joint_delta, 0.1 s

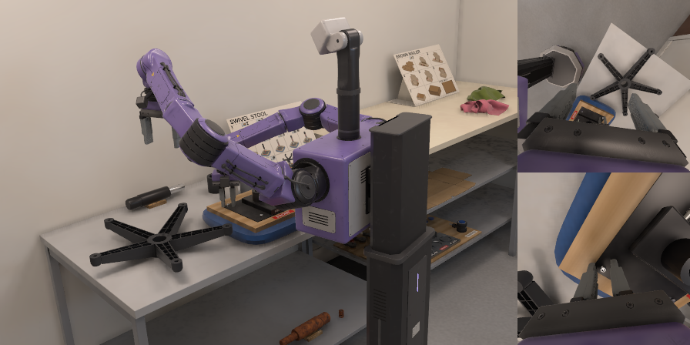R joints 102 10 64 68 85 86 82, 577 -36 777, 0 -1 -100, -81 -58 0, 26. L joints 159 52 49 87 3 -144 4, 440 344 1134, 0 0 -100, 98 17 0, 94. Torso joints 615. Base. Camera -793 1377 1600, 61 -71 -34, -77 -63 -6

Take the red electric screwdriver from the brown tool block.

R524504505506506523490500 L501501500501500500501500 B500500500
